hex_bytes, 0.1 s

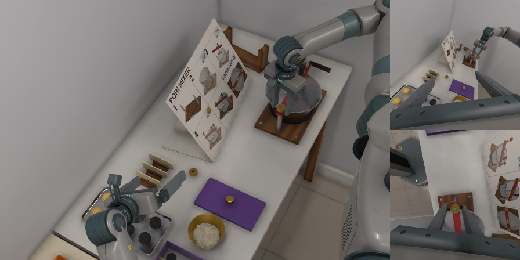R 219 1307 1092, 1 100 1, -70 0 71, 44. L -156 1115 700, 35 52 78, 91 -39 -14, 128. Base. Camera 1448, -4 79 61, 100 5 0

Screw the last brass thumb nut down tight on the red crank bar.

83C81878780180072BA70800800800800800800000800800800
